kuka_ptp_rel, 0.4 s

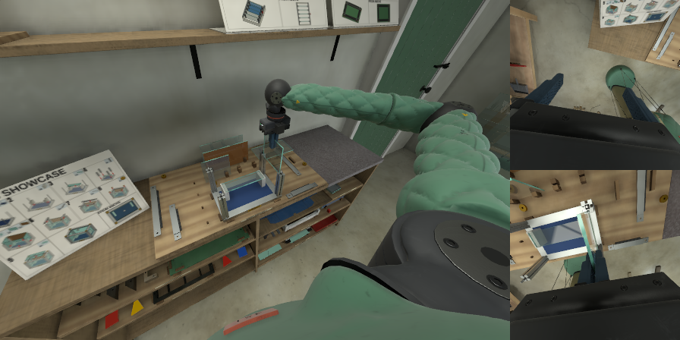R joints 81 71 -78 123 -91 94 52, 624 -372 1123, 0 0 -100, 0 -100 0, 4. L joints 24 112 -2 113 118 -101 21, 495 601 1434, 0 0 -100, 0 -100 0, 110. Torso joints 775. Base. Head -27 43. Camera 132 -36 1539, 64 -33 -69, -45 -89 0

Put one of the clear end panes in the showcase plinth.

R: PTP_REL {A1 -2.80, A2 0.09, A3 -1.08, A4 -0.01, A5 -2.78, A6 -2.65, A7 -0.15}
R: GRIP(0.0)
